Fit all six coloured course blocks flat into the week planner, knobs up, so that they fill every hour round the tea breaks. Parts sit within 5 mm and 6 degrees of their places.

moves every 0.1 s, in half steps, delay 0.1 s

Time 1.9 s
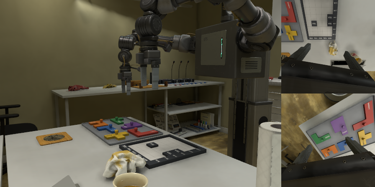C508 R479546593500600500530500405110e499459647 L508523462500600500530500405110e564438441

hold
B500500504
B500500516
B500500532
R500498494 L504500495 B500500547
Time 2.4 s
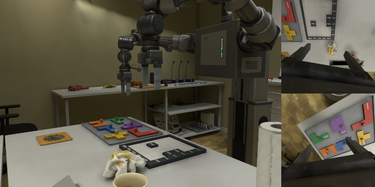C508 R477546587500600500534500406110e496459641 L512523458500600500534500406110e569438439

B500500559
B500500569
B500500573
L503500499 B500500572
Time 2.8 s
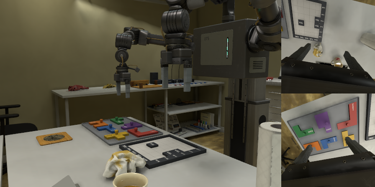C508 R476546562500600500549500413110e487459622 L532523440500600500549500413110e588438432

R502500501 B500500570
B500500564
R500500500 L499498502 B500500554
R499500502 B500500541
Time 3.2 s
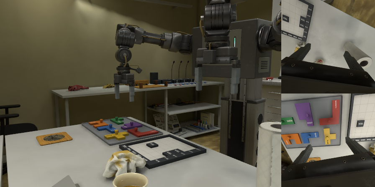C508 R481546530500600500567500425110e478459587 L562523422500600500566500425110e621438427

L497498503 B500500525
R498500506 B500500510
R495500507 L494500504
hold
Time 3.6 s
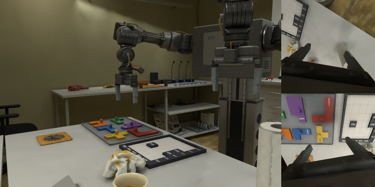C508 R483546524500600500570500429110e477459581 L568523420500600500570500428110e627438427

hold
hold
R502500501500500500460
R500502506500500500460
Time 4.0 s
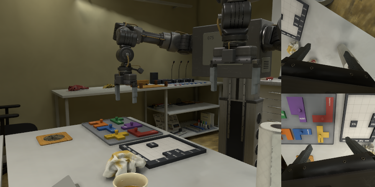C508 R482546524500600500570500428110e477459581 L568523420500600500570500428110e627438427

R497504514500498500460e499488513
R491512535500496500460e497484529
R484520556500494500460
R478532582500494500461
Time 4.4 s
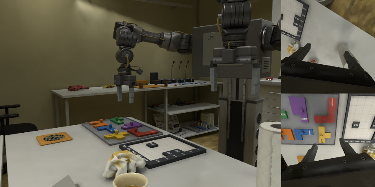C508 R481548530500600500572500430059e476457587 L568523420500600500570500428110e627438427

R475540596500492500500
R474546604500490500500
R473548606500490500500
R474548604500490500500
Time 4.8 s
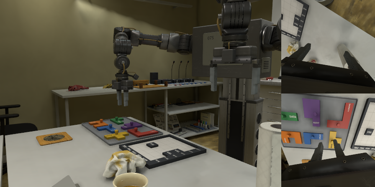C508 R476557550500600500576500435034e474464606 L567523420500600500570500428110e627438427

R474548604500490500500
R474550604502490501500
R474550604502492501500
R474548604500492500500
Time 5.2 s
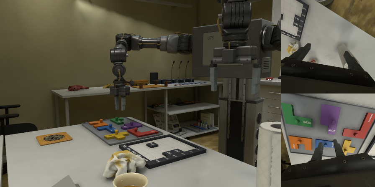C508 R470567571500600500580500440034e476471625 L568523420500600500570500428110e627438427

R473548606500490500500
R474546604500490500500
R474544599499492502500
R478538588499492502500
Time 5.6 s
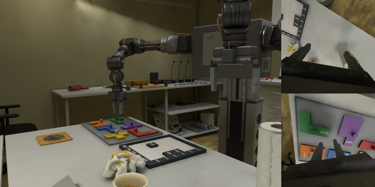C508 R465577592500600500584500445034e482476641 L568523420500600500570500428110e627438427

R483528571500494500500 L500500500
R489514545500496500500
R492506525
R497502507502498501500
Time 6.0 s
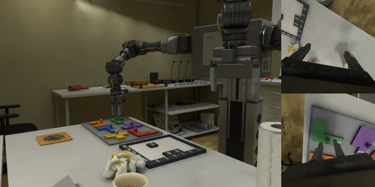C508 R463581603500600499586500448034e486478648 L567523420500600500570500428110e627438427

hold
hold
hold
R500508496
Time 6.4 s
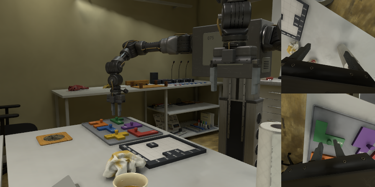C508 R462581603500600500586500449034e485478648 L568523420500600500570500428110e627438427

R500516494
R500524496
R499526497
R500524500
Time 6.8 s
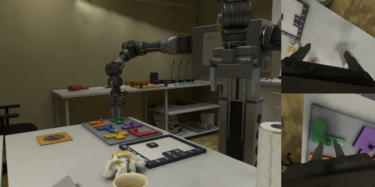C508 R462585602500600501586500449034e484479646 L567523420500600500570500428110e627438427

R500516500
hold
R501502498
hold
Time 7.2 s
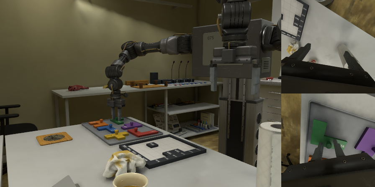C508 R462588602500600500586500449034e484480645 L568523420500600500570500428110e627438427

R500500500500500500466
hold
hold
hold
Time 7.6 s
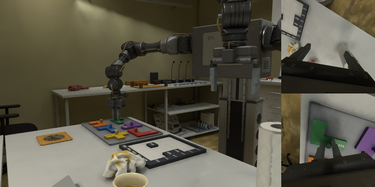C508 R462588602500600500586500449017e484480645 L568523420500600500570500428110e627438427

hold
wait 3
R500494500
R501486498
R501466498
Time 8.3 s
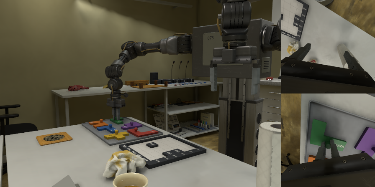C508 R462587602500600500586500449016e484480645 L567523420500600500570500428110e627438427

R503450497500498500500
R511440487500490500500
R524444473500478500500
R539460451500458500500
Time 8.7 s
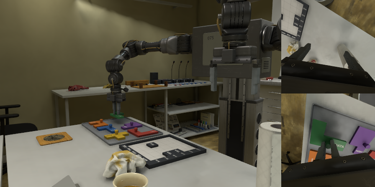C508 R464577601500600500588500453016e485477648 L568523420500600500570500428110e627438427

R553478431500442500500
R563492417500432500500
R569498411501428498500
R571500412501426498500
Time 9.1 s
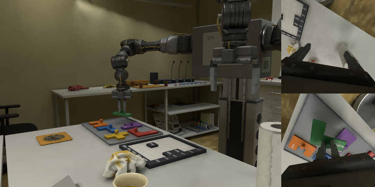C508 R476573584500600500600500498016e480476638 L568523420500600500570500428110e627438427

R572500410500426500500
R572500410500426500500e470496396
R571500412500426500500e476494387
R569498411500426500500
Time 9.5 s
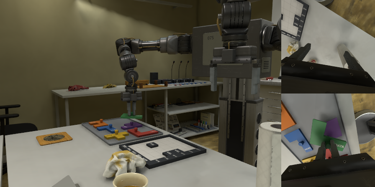C508 R489573568500600500590500543016e475476623 L567523420500600500570500428110e627438427

R571500412501426498500
R569500411501426498500
R572500410498426499500
R571500412498426499500e516500377
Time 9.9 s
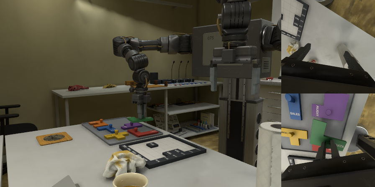C508 R504573548500600500552500586016e474477592 L567523420500600500570500428110e627438427

R572498410500426500500e525494370
R570498409500426500500
R570502409500426500500
R570504409500426500500
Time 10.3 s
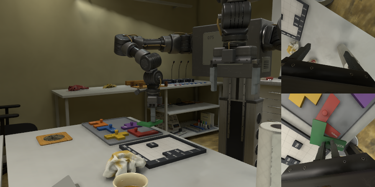C508 R519574530500600500501500600016e480477566 L568523420500600500570500428110e627438427

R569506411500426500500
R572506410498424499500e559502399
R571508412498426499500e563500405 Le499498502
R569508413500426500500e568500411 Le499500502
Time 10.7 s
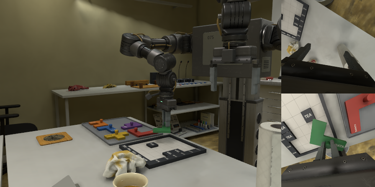C508 R531575514500600500456500590016e488478550 L567523420500600500570500428110e627437427

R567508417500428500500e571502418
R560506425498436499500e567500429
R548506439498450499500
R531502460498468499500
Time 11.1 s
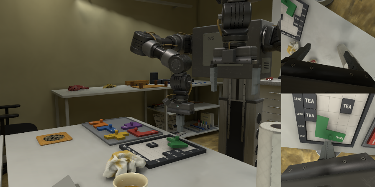C508 R545576496500600500418500557000e505477530 L568523420500600500570500428110e627437427

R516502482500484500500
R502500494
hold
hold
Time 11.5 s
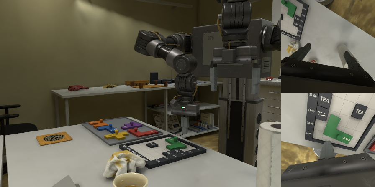C508 R547577494500600500414500551000e508477528 L568523420500600500570500428110e627437427

hold
R494502504500500500534
R484506509
R467514519
R456518525
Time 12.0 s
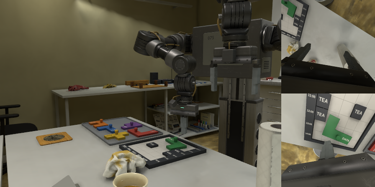C508 R545578495500600500414500551006e505478530 L568523420500600500570500428110e627437427

R461516523
R474510516
R488506508
hold
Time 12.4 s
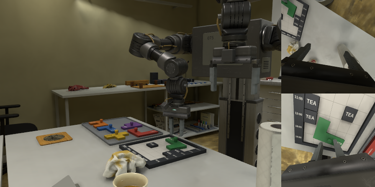C508 R538581499500600500414500551034e501480535 L567523420500600500570500428110e627437427

hold
hold
hold
R500506500
R501516498
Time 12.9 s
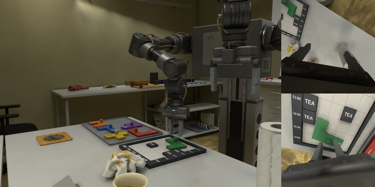C508 R538581499500600500414500551034e501480535 L568523420500600500570500428110e627437427

R501524498
R500526500
R499522502
R500516500
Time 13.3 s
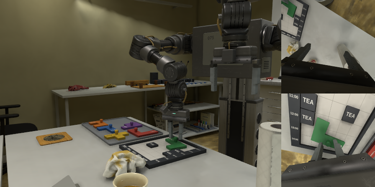C508 R538585499500600501414500551034e501484534 L568523420500600500570500428110e627437427

R500510500
hold
hold
R500498500500500500466
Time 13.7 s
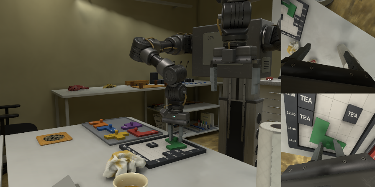C508 R538587499500600500414500551034e502485534 L568523420500600500570500428110e627437427

hold
hold
hold
hold
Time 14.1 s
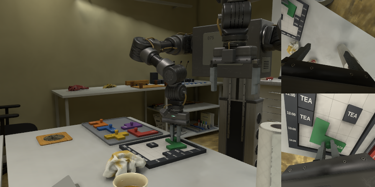C508 R538587499500600500414500551016e502485534 L568523420500600500570500428110e627437427

hold
R500494500
R500486500
R502468501
R504452500500498500500
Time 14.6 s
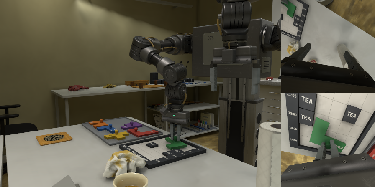C508 R538585499500600500414500551016e501484534 L568523420500600500570500428110e627437427

R514444493500494500500
R527454487500490500500
R539476477500484500500
R544496475500482500500
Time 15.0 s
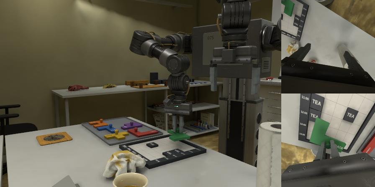C508 R541576497500600500412500547016e502477533 L568523420500600500570500428110e627437427

R536506480500486500500e533498472
R520506488500492500500
R507504494
hold
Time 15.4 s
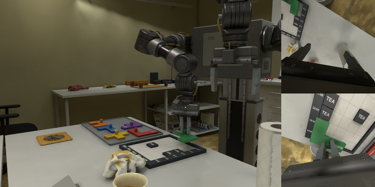C508 R547577493500600500408499539016e508476527 L568523420500600500570500428110e627438427

hold
hold
hold
R499506502
R499514502
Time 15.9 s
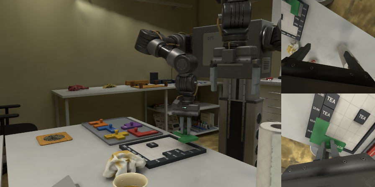C508 R547577493500600500408500539016e508477527 L568523420500600500570500428110e627438427

R499524502
R500528500
R500530500
R502526501
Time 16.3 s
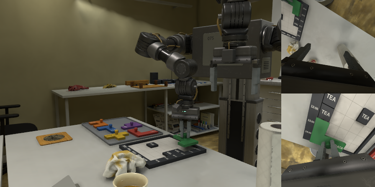C508 R547582493500600501408500539016e509481527 L568523420500600500570500428110e627438427

R502520501
R502518501
R503514499
R503510497
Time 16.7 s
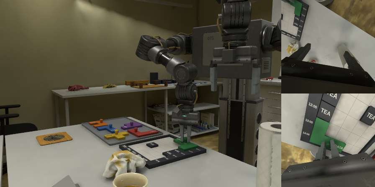C508 R548586493500600501408500539016e509484527 L568523420500600500570500428110e627438427

hold
R500502500
R500500500
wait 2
R500500500500500500518
hold
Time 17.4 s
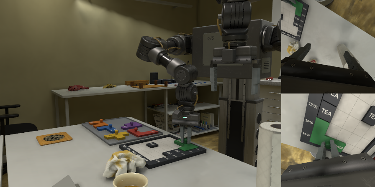C508 R548587493500600500408500539016e510485527 L568523420500600500570500428110e627438427

hold
hold
hold
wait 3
R500494500
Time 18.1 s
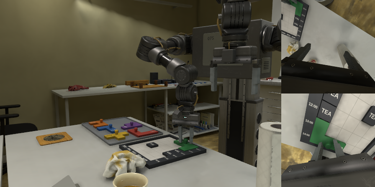C508 R548587493500600500408500539034e510485527 L568523420500600500570500428110e627438427

R500486500
R499470502
R493456506
R480454518
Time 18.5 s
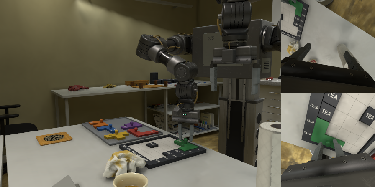C508 R548583493500600500408500539034e510483527 L568523420500600500570500428110e627438427

R463464533
R443480553500502500500
R427492566
R417498575e427486576
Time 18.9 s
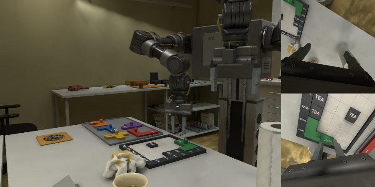C508 R537577503500600500408500540034e498476537 L568523420500600500570500428110e627438427

R413500578501502498500e429486586
R415500578e436488591
R413502578500502500500e441490595
R416500577500502500500
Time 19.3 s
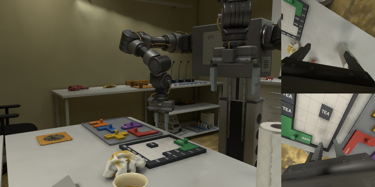C508 R520577518500600500409500541034e485474555 L568523420500600500570500428110e627437427

R413500580
R413498578500502500500
R413500580
R413500578500502500500
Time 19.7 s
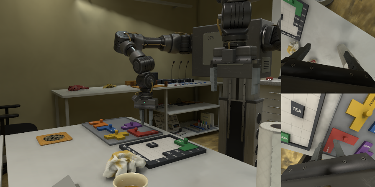C508 R504577532500600500409501542034e478473572 L568523420500600500570500428110e627437427

R414500576502502501500e478508610
R413500578502504501500e485508608
R415500578e492502602
R413500580e498504598
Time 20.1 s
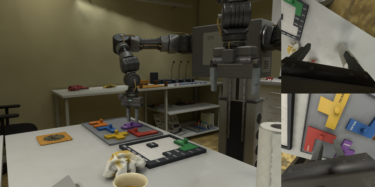C508 R485577550501600500410501544034e473473599 L568523420500600500570500428110e627438427

R413502578499502502500e501510595
R415506578e507512585
R413508578
R413510578502502501500
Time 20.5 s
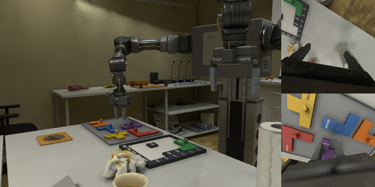C508 R468578566500600500410500544034e474475617 L568523420500600500570500428110e627437427

R413510578
R416512577500502500500
R417512575499502502500
R427510566499502502500
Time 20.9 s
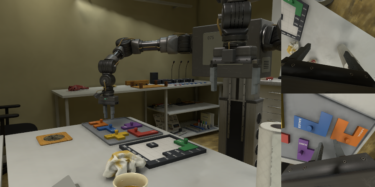C508 R450580582501600500411501546034e476477625 L568523420500600500570500428110e627437427

R440506554
R461502534
R480502518502502501500
R493500506
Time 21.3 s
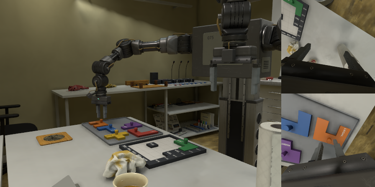C508 R441581590500600500411500546034e477478627 L567523420500600500570500428110e627437427

hold
hold
hold
R501508498
R501516496
